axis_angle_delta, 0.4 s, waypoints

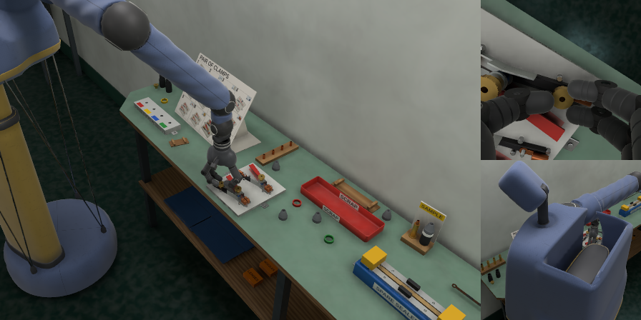R 175 -901 35, 0 0 -100, -12 99 0, 13, tips 0 -19 159, 15 16 161, -15 17 161. Base. Camera -876 -1595 1163, 67 40 -63, 52 -85 2

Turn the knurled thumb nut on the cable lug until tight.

position: -0.1 0.0 -0.3; rotation: 0.00 0.00 -1.00 46.9; gripper: 0.0; thumb: 0.0 2.3 -1.5; index: 0.0 -2.0 -1.2; middle: 0.0 -2.1 -1.2
base: 0.0 0.0 0.0
